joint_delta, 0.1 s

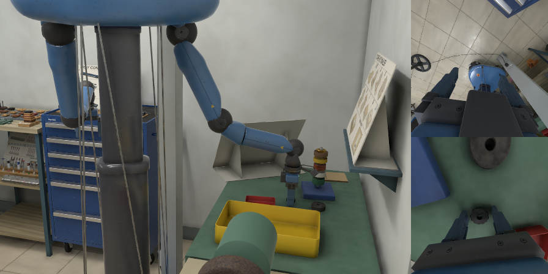R joints 95 18 58 0 -76 -165, 42 -662 834, 0 0 -100, -94 34 0, 53. L joints -2 15 93 0 -108 2, 523 199 999, 0 0 -100, 0 -100 0, 94. Torso joints 838. Base. Camera -1531 -89 1568, 95 -13 -28, -13 -99 2

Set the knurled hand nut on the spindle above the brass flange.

R500500500500500500475 B500500500
